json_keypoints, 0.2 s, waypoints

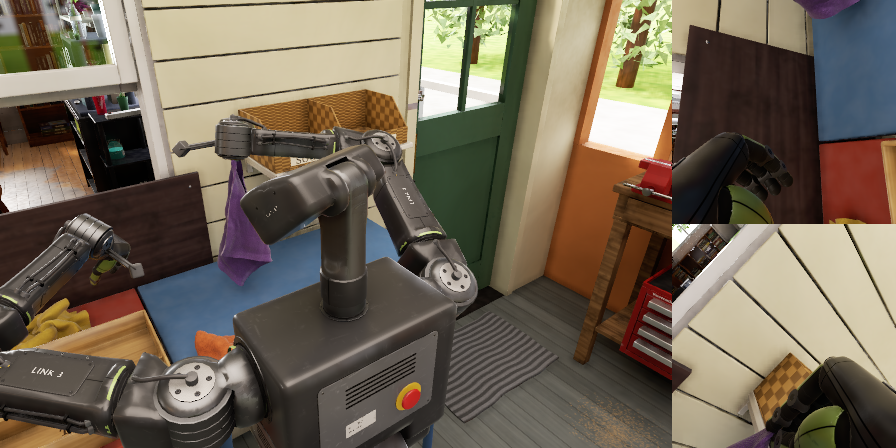R 581 -67 1189, 54 -29 -79, 76 -24 61, 0, tips 11 38 125, 22 48 125, 3 51 127, -12 47 122, -28 49 109. L 602 266 967, 43 40 -81, -68 74 0, 38, tips 15 -20 124, 21 -73 125, 4 -73 125, -12 -74 122, -28 -76 109. Base. Camera -412 290 1536, 75 -48 -46, -55 -84 -2
{"right": {"points": [516.0, -32.2, 1284.0, 573.3, -65.0, 1183.3, 588.5, -69.8, 1195.5], "thumb": [11.2, 38.4, 125.1], "index": [21.8, 48.1, 125.0], "middle": [2.9, 51.2, 126.6], "ring": [-12.3, 47.0, 121.5], "little": [-27.8, 49.0, 108.8]}, "left": {"points": [550.5, 218.1, 1064.8, 582.3, 286.8, 967.3, 621.5, 244.3, 967.3], "thumb": [15.2, -20.4, 124.4], "index": [20.7, -73.2, 125.4], "middle": [3.9, -73.2, 125.1], "ring": [-12.2, -74.1, 121.8], "little": [-27.8, -75.5, 109.2]}, "base": [0.0, 0.0, 0.000]}

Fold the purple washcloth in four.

{"right": {"points": [516.7, -25.7, 1292.8, 573.9, -64.9, 1194.4, 588.5, -70.2, 1207.0], "thumb": [18.7, 73.6, 108.3], "index": [18.5, 30.3, 116.7], "middle": [4.8, 40.7, 121.2], "ring": [-12.3, 46.9, 121.5], "little": [-27.8, 49.4, 108.7]}, "left": {"points": [550.6, 218.0, 1064.8, 582.4, 286.7, 967.3, 621.6, 244.1, 967.2], "thumb": [15.3, -20.2, 124.4], "ring": [-12.1, -74.1, 121.8], "little": [-27.8, -75.7, 109.2]}}
